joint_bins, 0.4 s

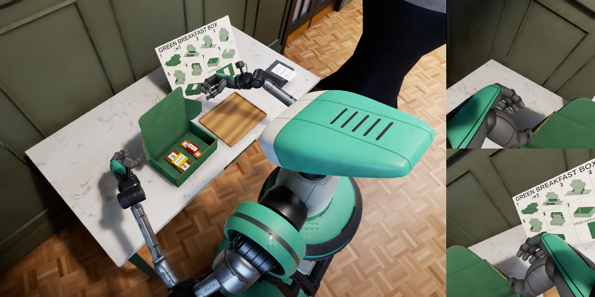R joints 14 37 1 117 52 -55 69, 555 -211 1005, 34 81 -48, 89 -44 -11, 41, tips 15 19 125, 21 74 125, 4 75 126, -12 75 121, -28 77 109. L joints 20 41 -8 114 52 -52 73, 568 182 1006, 31 -82 -48, -91 -40 10, 40, tips 15 -19 124, 21 -74 125, 4 -74 125, -12 -75 121, -28 -77 110. Torso joints 264. Base. Camera 28 409 1864, 30 -44 -85, -80 -60 3

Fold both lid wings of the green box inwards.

154 122 113 68 214 146 13 109 128 128 128 128 128 128 128 128 128 128 128 128 128 128 128 152 118 114 69 223 147 1 105 128 128 128 128 128 128 128 128 128 128 128 128 128 128 128 128 128 128 128
